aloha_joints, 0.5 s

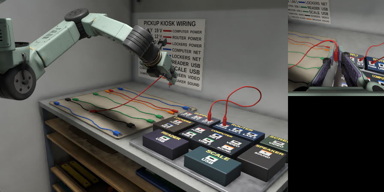R joints -26 115 84 125 117 102 -111, 709 -199 1001, 80 20 -57, 24 -97 0, 11. Torso joints 614. Base. Camera 6 -833 1207, 64 71 -28, 74 -67 -1
[-0.454, 2.006, 1.468, 2.183, 2.045, 1.781, -1.933, 0.09, 0.614, 0.000, 0.000, 0.000]

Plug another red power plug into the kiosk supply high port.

[-0.414, 1.952, 1.780, 2.291, 2.548, 1.663, -2.043, 0.01, 0.615, 0.000, 0.000, 0.000]
